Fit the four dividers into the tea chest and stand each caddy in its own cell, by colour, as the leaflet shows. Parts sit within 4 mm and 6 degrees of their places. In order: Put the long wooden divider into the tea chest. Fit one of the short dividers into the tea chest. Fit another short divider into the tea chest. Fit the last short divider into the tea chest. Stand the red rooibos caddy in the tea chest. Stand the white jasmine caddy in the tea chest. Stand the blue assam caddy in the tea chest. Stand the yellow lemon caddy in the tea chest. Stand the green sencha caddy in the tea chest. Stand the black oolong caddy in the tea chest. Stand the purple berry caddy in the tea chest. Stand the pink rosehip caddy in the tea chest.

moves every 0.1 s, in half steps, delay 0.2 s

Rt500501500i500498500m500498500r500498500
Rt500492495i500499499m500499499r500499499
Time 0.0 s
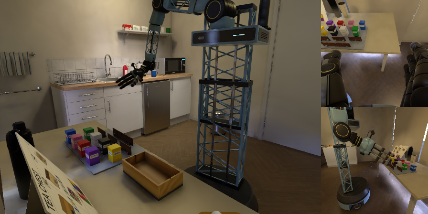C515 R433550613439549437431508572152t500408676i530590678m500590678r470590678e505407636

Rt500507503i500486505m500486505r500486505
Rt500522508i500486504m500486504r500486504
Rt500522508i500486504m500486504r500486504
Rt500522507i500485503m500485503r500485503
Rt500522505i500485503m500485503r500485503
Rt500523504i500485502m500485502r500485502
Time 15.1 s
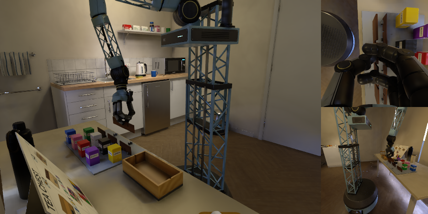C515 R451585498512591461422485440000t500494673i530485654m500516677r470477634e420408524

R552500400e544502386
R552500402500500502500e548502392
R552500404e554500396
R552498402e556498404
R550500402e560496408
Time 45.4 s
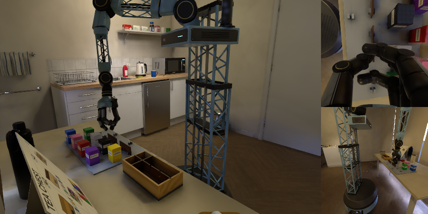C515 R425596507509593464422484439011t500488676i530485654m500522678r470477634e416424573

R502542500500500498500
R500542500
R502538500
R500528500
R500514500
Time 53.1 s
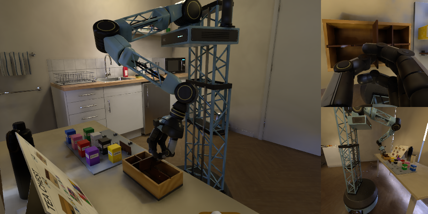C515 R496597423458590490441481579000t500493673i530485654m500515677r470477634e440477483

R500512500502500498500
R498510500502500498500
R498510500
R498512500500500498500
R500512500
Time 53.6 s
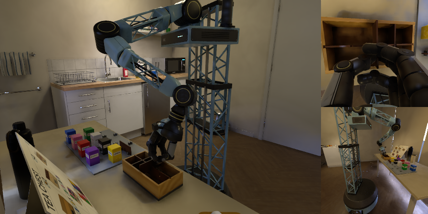C515 R495600422459591492441480578000t500493673i530485654m500515677r470477634e440478483

R500512500
R500512500
R500512502
R500510502
R500510500
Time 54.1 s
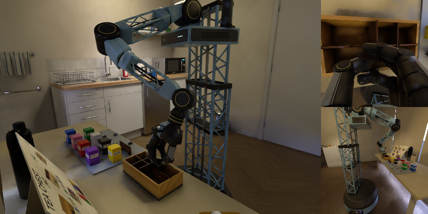C515 R495604422460591492441481578000t500493673i530485654m500515677r470477634e441480483

R500508500
hold
Rt500501499r500500501
Rr500500502
Rt500497501m500494497
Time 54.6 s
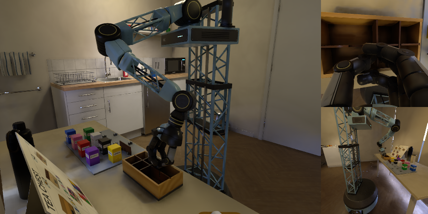C515 R495605422460591492441481578000t500493673i530485654m500515677r470477633e441481483

Rt500495503m500506499r500500503
Rt500494504m500506499
Rt500495504m500506499
Rt500500501m500508501r500501501
Rt500503498m500505501r500502500
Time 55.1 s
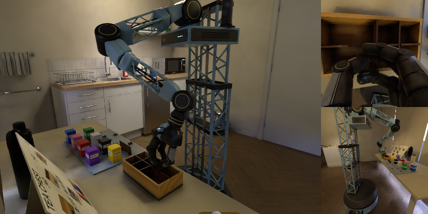C515 R495605422460591492441481578009t500486677i530485654m500518675r470476635e441481483

Rt500504497m500502501
Rm500500501r500503500
hold
Rr500502501
Rr500500502
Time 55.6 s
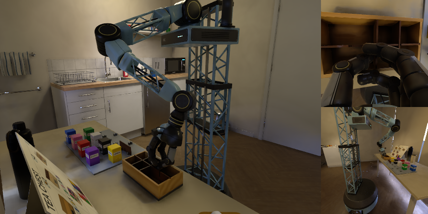C515 R495605422460591492441481578011t500489675i530485654m500523677r470477633e441481483

Rr500499503
Rr500497502
hold
Rr500497500
Rr500498499
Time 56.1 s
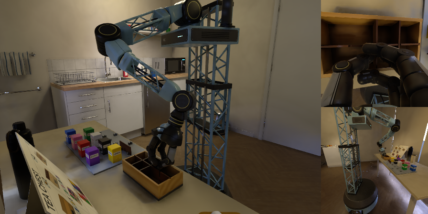C515 R495605422460591492441481578011t500489675i530485654m500523677r470476635e441481483

R500490498r500499498
R498472498r500501498
R492450506500494500500r500502498e480466510
R486438520500484500500t500499501m500500501r500502501e468450522
R476444532500474500500e460440532
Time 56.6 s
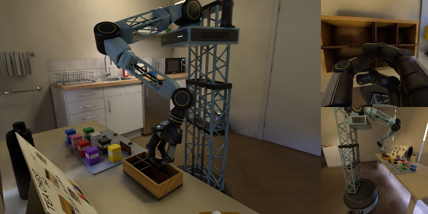C515 R495601422460591492441481578011t500489675i530485654m500523677r470475633e440479483

R470458540502466498500
R464474546502462498500t500499500
R460482550502462498500
R460490552500462498500
R460494550500462498500e464448560
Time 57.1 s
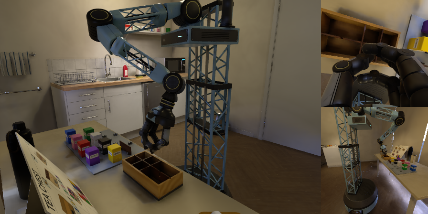C515 R488590431464592482421481559012t500488676i530485654m500523678r470477634e430464491

R458498552500462498500
R458498552500462498500
R460498552502462498500
R460498550502462498500
R458500550500462498500
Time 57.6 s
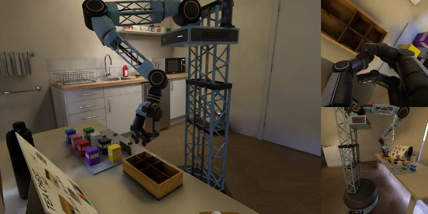C515 R478589444473592471406482528013t500487676i530485654m500523678r470477634e422450506

R456500552500462498500
R458500552500462498500e486450556
R458498550500462498500e490452554
R458498550500462498500e492452552
R458498552502462498500e494456552
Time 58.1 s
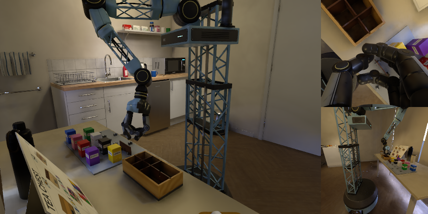C515 R467589457485592465402482495013t500487676i530485654m500523678r470477634e417436519

R458500552502462498500e496458548
R458500550500462498500e498460544
R458502548500462498500e498466544
R458506548502464498500e498474542
R460516544502466498500e498490534
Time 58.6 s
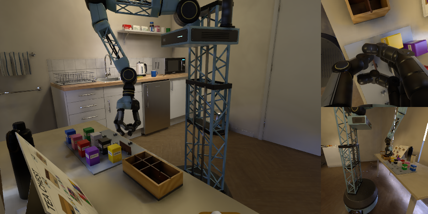C515 R456589470499593462409483461013t500487676i530485654m500523678r470477634e415425532

R466528540500468498500e496508532
R478532526500478498500
R488530514500490500500
R498518502
hold
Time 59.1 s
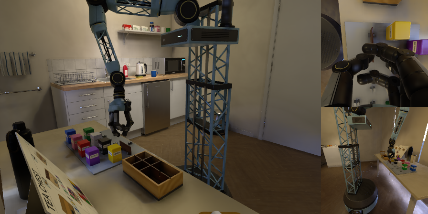C515 R448595480510593464422484439013t500487676i530485654m500523678r470477634e414424541

hold
R500500500
R500502500
R500512502
R500526502
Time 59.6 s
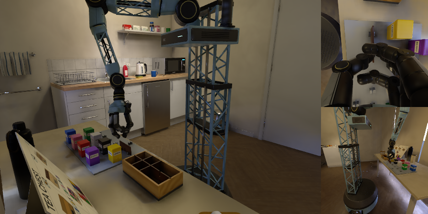C515 R448596480509593464423484439013t500487676i530485654m500523678r470477634e414426541

R500538502500500498500
R500544502
R500538502
R502530500
R500516500
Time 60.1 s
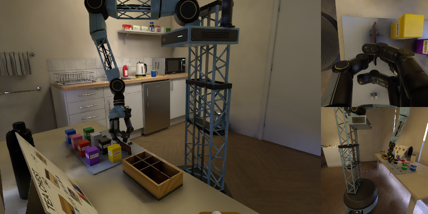C515 R448605480510593464422485439013t500487676i530485654m500523678r470477634e414433542

hold
hold
R500500500
Rt500507497m500493500
Rm500490498
Rm500490498
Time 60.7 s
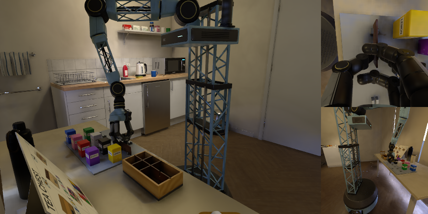C515 R448608480510593464422485439012t500487676i530485654m500523678r470477634e413437542

Rt500502499m500489497
Rt500503498m500489496
Rt500505498m500489496
Rt500507497
Rt500509496
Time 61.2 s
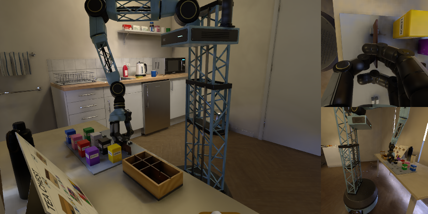C515 R448608480510593464422485439000t500491674i530485654m500514677r470477634e413437542

Rt500509496
Rt500510496
hold
hold
R500484500
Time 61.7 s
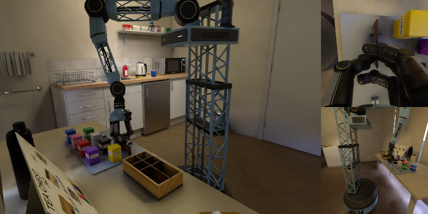C515 R448608480510593464422485439000t500493673i530485654m500515677r470477634e413437542

R502464500
R502436498
R508416492500502500500
R520416478500512500500
R536430464500522498500
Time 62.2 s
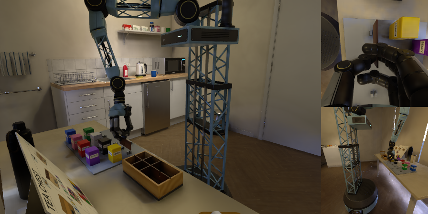C515 R449598480510593464422484439000t500493673i530485654m500515677r470477634e414430542

R544454454500530500500
R548472450498534500500
R550486446498536500500
R550494448498538500500e500538462
R550498446498538500500e500548462
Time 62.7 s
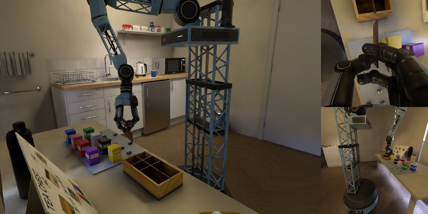C515 R458585470501592462410484459000t500493673i530485654m500515677r470477634e416418534

R552500446498538502500e502556456
R552500446498538502500
R554500446498538502500
R552500444498538502500
R550502444498538500500
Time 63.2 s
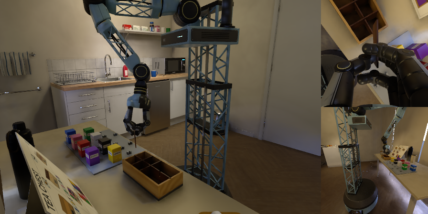C515 R471584456488592463402484492000t500493673i530485654m500515677r470477634e417430522

R550502444498538500500
R550500446498538502500e522570442
R552500446498538502500
R550502444498538502500
R550502444498538502500
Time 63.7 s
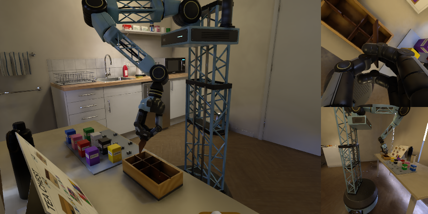C515 R484584442475591468405484526000t500493673i530485654m500515677r470477634e421446507

R552500444498538502500
R552500444498538502500e544562436
R550500444498538502500e546562440
R550504444498538502500e550562442
R548508446498536502500
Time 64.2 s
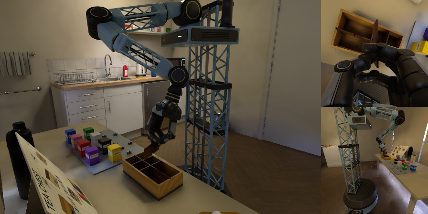C515 R497584427465591477420484557000t500493673i530485654m500515677r470477634e430462490

R542518452498532502500
R534528462498526500500
R520528478498514500500
R508520492
R502510498498500500500
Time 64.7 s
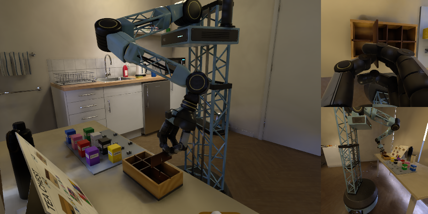C515 R508589415460591487439484578000t500493673i530485654m500515677r470477634e443476477

R500506500
R500502500500500500500
hold
hold
R498500498
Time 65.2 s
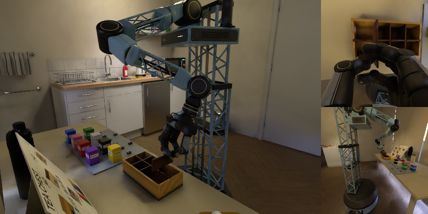C515 R508591415459590487440484578000t500493673i530485654m500515677r470477634e445479476

R494502496500500502500
R492504494
R492504492500502502500
R492502492500502502500
R494504494
R494506494500500502500
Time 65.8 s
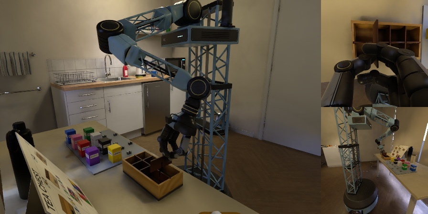C515 R507592413458590487440483579000t500493673i530485654m500515677r470477634e446479475

R494508496
R496508498
R498508500
R500508500
R502506502
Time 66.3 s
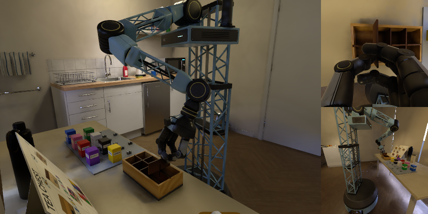C515 R505593412457589487441483579000t500493673i530485654m500515677r470477634e447479474

R502504502
R502504502
R500506502502500500500
R500508500502500498500
R498510498502500498500e500510506
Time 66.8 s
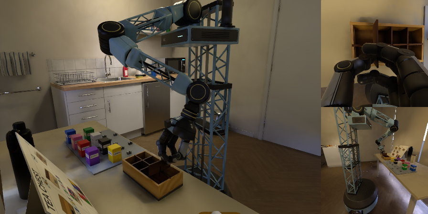C515 R506595412457589487441483579000t500493673i530485654m500515677r470477634e447480474

R498510500502500496500
R498510500504500496500
R500510500
R500512498502500498500
R498512498
